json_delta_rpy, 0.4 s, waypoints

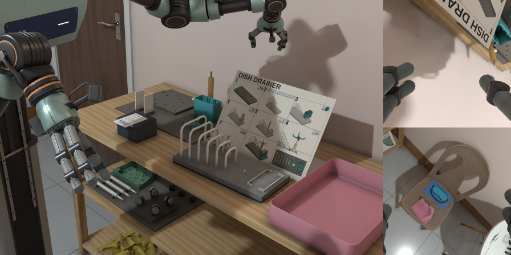R 505 -286 1212, 65 -9 -75, 41 -79 45, 126, tips 0 -75 146, 12 74 147, -12 74 147. L 409 775 1170, -24 55 -80, -91 -42 -2, 75, tips 0 47 146, 12 -46 147, -12 -46 147. Base. Camera 947 -766 1606, -43 79 -43, 87 49 1

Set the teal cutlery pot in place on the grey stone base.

{"right": {"position": {"x": 0.8, "y": -3.1, "z": -1.1}, "rotation": {"roll": 0.2, "pitch": 0.0, "yaw": 0.0}, "index": {"index_x": 0.0, "index_y": -0.1, "index_z": 0.0}, "middle": {"middle_x": 0.0, "middle_y": -0.1, "middle_z": 0.0}}, "left": {"position": {"x": 0.9, "y": -3.1, "z": 1.6}, "rotation": {"roll": 0.2, "pitch": 0.0, "yaw": 0.1}, "thumb": {"thumb_x": 0.0, "thumb_y": 0.3, "thumb_z": 0.0}, "index": {"index_x": 0.0, "index_y": 0.2, "index_z": -0.3}, "middle": {"middle_x": 0.0, "middle_y": 0.2, "middle_z": -0.3}}, "base": {"forward": -4.7, "left": 9.9, "turn_left": 1.2}}
